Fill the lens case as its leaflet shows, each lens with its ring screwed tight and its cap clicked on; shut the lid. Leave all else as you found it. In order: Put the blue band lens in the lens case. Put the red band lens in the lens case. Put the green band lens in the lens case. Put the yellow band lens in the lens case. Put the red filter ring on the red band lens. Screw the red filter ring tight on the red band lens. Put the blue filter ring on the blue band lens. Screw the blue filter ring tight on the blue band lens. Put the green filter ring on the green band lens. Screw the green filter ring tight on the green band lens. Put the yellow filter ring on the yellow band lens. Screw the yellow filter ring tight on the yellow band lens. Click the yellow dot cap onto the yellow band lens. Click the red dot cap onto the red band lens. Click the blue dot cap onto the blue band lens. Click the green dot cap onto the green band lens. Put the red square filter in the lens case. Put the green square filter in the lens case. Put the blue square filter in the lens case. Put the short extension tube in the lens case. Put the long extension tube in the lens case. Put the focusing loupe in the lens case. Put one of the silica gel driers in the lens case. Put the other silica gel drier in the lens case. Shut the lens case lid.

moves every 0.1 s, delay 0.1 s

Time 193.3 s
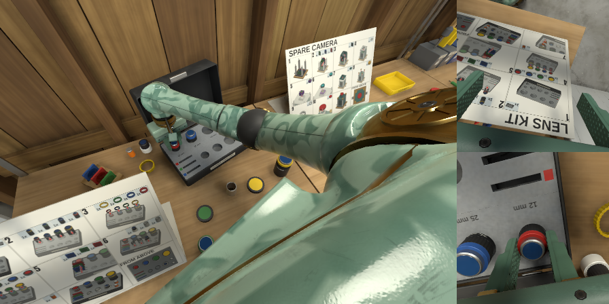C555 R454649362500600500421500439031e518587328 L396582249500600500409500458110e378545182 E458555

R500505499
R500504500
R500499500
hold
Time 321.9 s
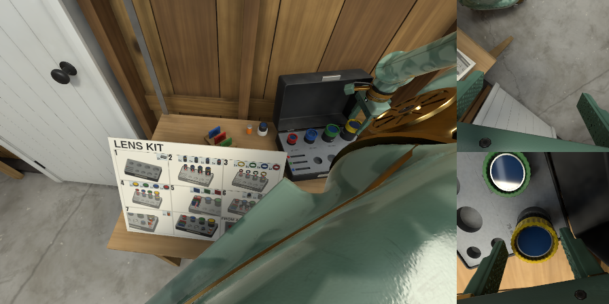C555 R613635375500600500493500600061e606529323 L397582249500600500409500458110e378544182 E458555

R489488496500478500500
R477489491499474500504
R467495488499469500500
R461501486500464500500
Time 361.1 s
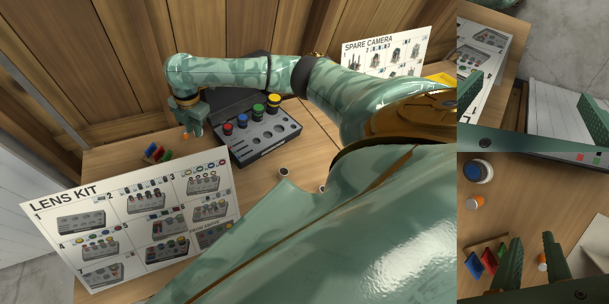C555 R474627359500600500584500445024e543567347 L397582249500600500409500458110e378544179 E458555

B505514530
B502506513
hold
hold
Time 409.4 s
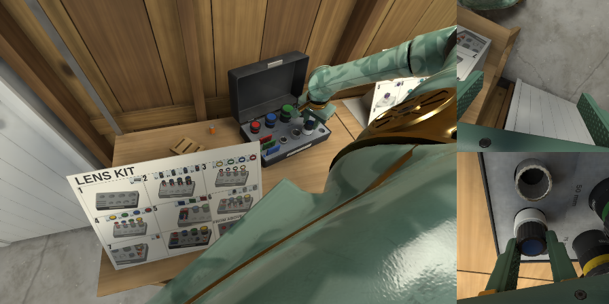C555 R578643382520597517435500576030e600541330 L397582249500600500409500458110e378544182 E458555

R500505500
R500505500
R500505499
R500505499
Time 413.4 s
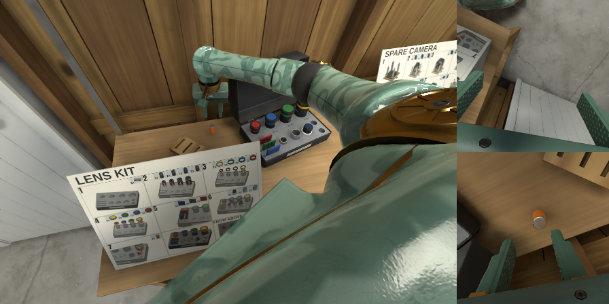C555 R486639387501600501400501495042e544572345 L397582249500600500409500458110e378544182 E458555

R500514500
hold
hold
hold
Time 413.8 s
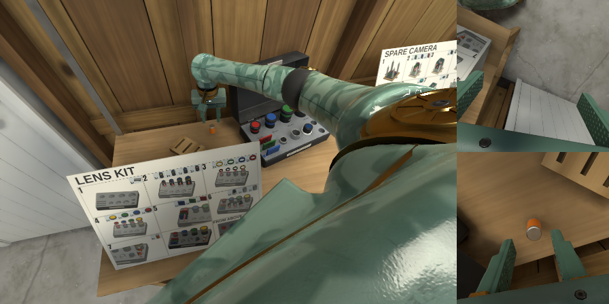C555 R486642387500600500400500493042e542573344 L397582249500600500409500458110e378545182 E458555

R500509503
R500518505
R500523505
R500523503500500500500
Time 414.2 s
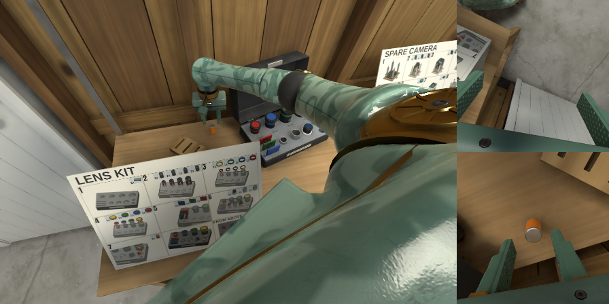C555 R486649388500600500400500493042e539575343 L397582249500600500409500458110e378545182 E458555

R500519501
R500513500
R500506500
hold
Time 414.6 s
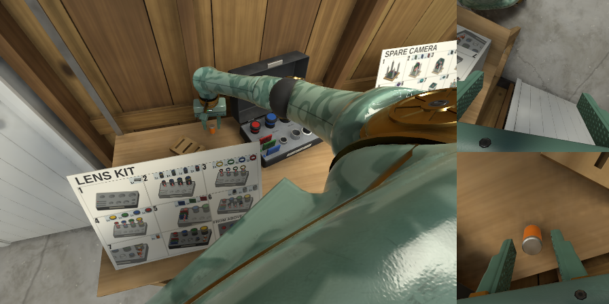C555 R486655389500600500400500493042e535577341 L397582249500600500409500458110e378545182 E458555

hold
R500499500500500500460
R500499500500500500460
R500499500500500500466
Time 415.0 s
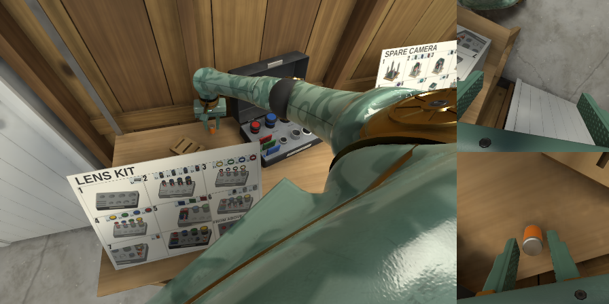C555 R486655389500600500400500493021e535577341 L397582249500600500409500458110e378545182 E458555

hold
hold
hold
R501488499
R503475498500502500500
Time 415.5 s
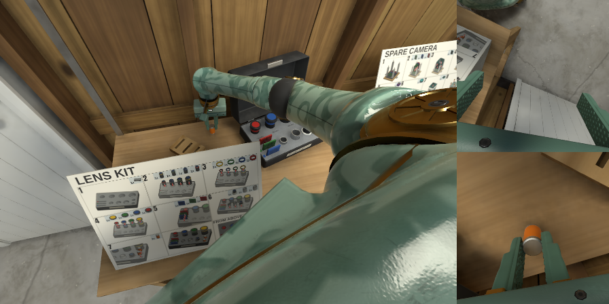C555 R486653388500600500400500493021e536576341 L397582249500600500409500458110e378545182 E458555

R512464492500507500500
R520460485499511500500
R525461482499513500500
R527464483499513500500
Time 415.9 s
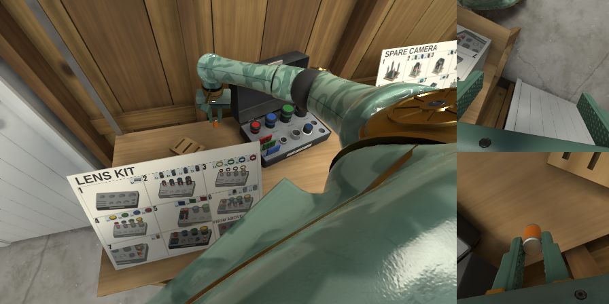C555 R492637384500600501400500507021e552571344 L396582249500600500409500458110e378545182 E458555

R535467486499512500500
R544468490499511500500
R551474495498508500500
R555481499498505499500
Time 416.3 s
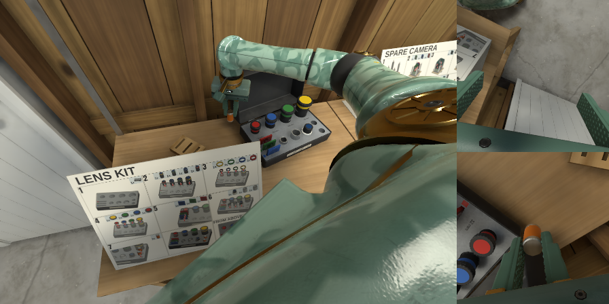C555 R509625380499600501402499521021e572562344 L396582249500600500409500458110e378545182 E458555

R555488502499503499500
R555492505
R559494507499501500500
R563494508
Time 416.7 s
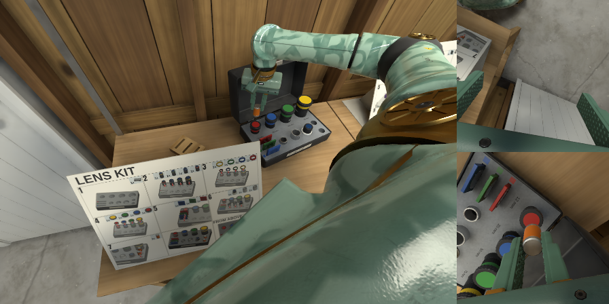C555 R532621382500600500403500524021e588552338 L397582249500600500409500458110e378545182 E458555

R565496509
R564499510500499500500
R563506511500497500500
R563512512500495499500
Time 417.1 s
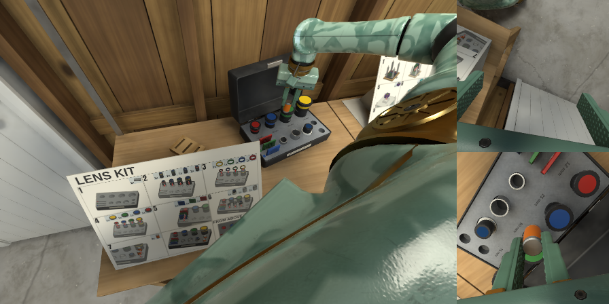C555 R559621386499600500403499522021e599540332 L396582249500600500409500458110e378545182 E458555

R559521512500493499500
R555528513500491500500
R546533511500491500500
R535533509501492499500
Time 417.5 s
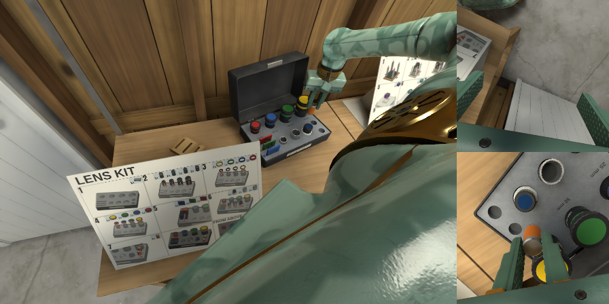C555 R581632391499600499401499511021e599541331 L396582249500600500409500458110e378545182 E458555

R519528505501495499500
R507521502
R500511500
R499504499
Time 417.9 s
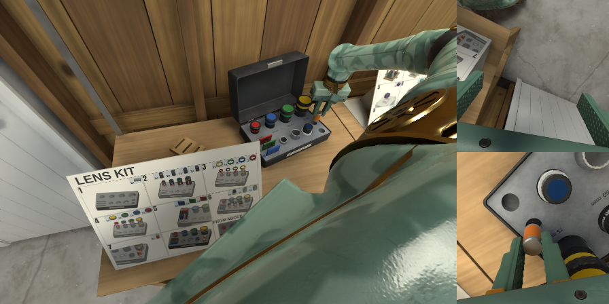C555 R587641392500600500400500507021e597547332 L396582249500600500409500458110e378545182 E458555

hold
hold
hold
R499502500
R499504499
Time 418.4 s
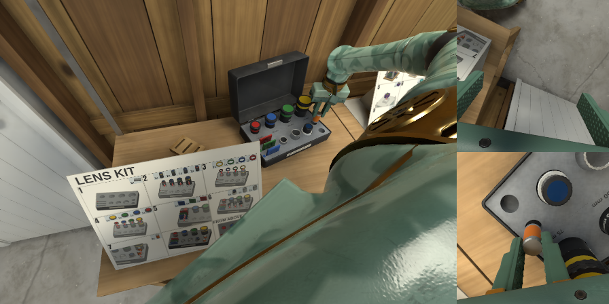C555 R586641392500600500400500507021e597547332 L396582249500600500409500458110e378545182 E458555

R499505499
R500506500
R500506500
R500506500
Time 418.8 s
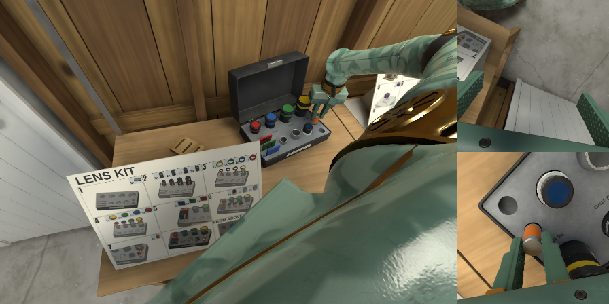C555 R586644392500600500400500507021e596549333 L397582249500600500409500458110e378545182 E458555

R500505500
R500505499
R500505499
R500506499
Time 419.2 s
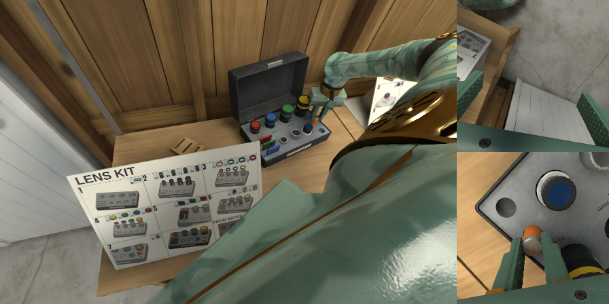C555 R586646392500600500400500507021e596550333 L396582249500600500409500458110e378545182 E458555

R500506500
R500505500
R500505500
hold
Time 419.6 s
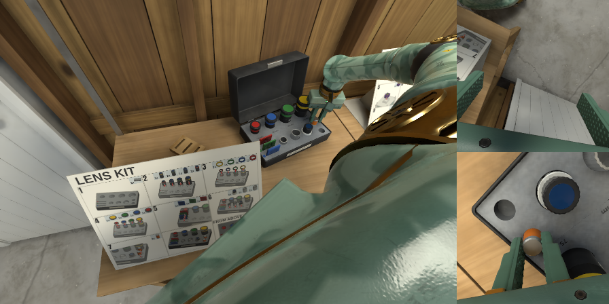C555 R586648392500600500400500507021e595552333 L397582249500600500409500458110e378545182 E458555

R500500500
hold
hold
hold
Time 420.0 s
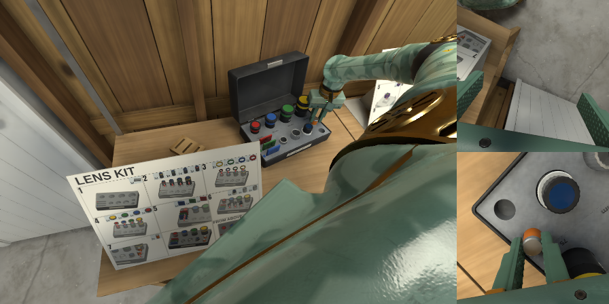C555 R586648392500600500400500507021e595552333 L397582249500600500409500458110e378545182 E458555

hold
hold
R500500500500500500514
R500500500500500500512
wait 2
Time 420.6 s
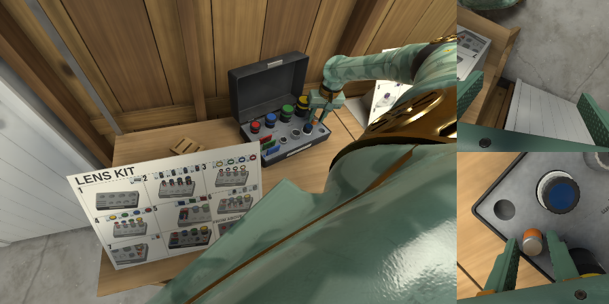C555 R586648392500600500400500507033e595552333 L396582249500600500409500458110e378545182 E458555

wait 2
R499495499
R499484499499499500500
R495471498497498500509
R482462493491494500500
R467461488487491500500
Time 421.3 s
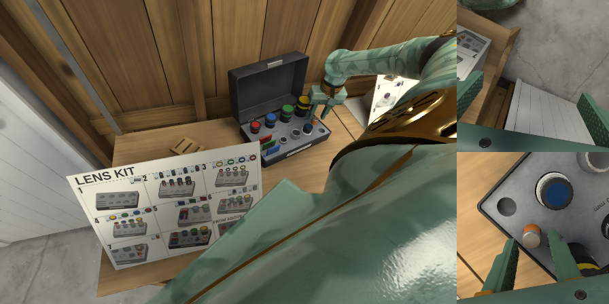C555 R584640392500600497400500505042e597547333 L396582249500600500409500458110e378545182 E458555

R451469482488491500500
R440478478491494500500
R435485475493497500500
R434489474495498500500
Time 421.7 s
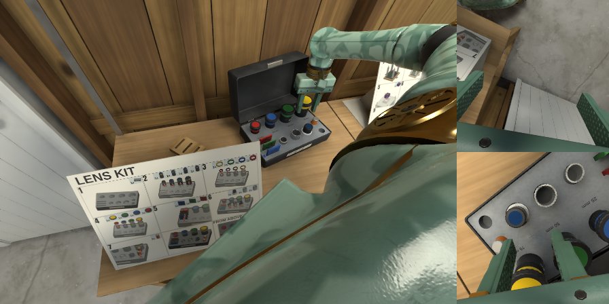C555 R563628384501598482400500494042e594548335 L397582249500600500409500458110e378545182 E458555

R434491474496498500500
R434491474497499500500
R434491475497499500500
R434491474496498500500
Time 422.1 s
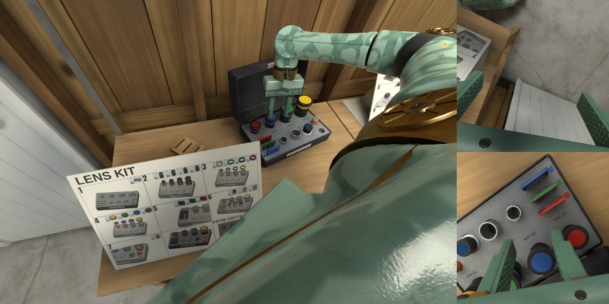C555 R536624374502597478400500492042e585555339 L397582249500600500409500458110e378545182 E458555

R434493474496498500500
R435497472497498500500
R437504470497498500500
R440511469496497500500
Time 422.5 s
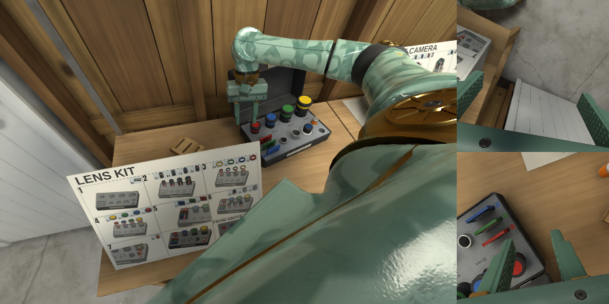C555 R509622363503596473401500489042e569562345 L397582249500600500409500458110e378544182 E458555

R442520467496496500500
R447526466497496500500
R455529468497496500500
R465529472497496501500
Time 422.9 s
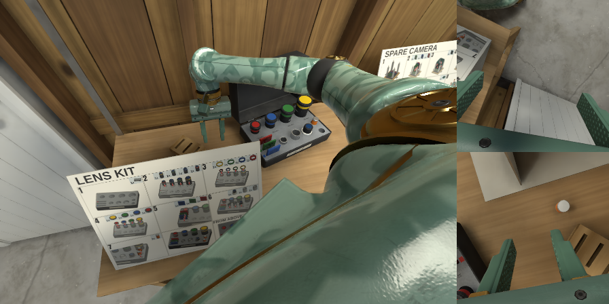C555 R485631349506595468401501484042e549571345 L397582249500600500409500458110e378544182 E458555

R480525481
R494519489
R500510496
hold
